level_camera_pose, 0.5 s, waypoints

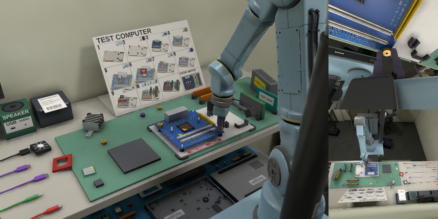R 166 570 865, -1 100 0, 41 0 91, 16. Base. Camera 625, -1 50 86, 100 2 0
R542643466499600500541500591016 B500500500

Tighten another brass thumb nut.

R540643468500600500600500505008
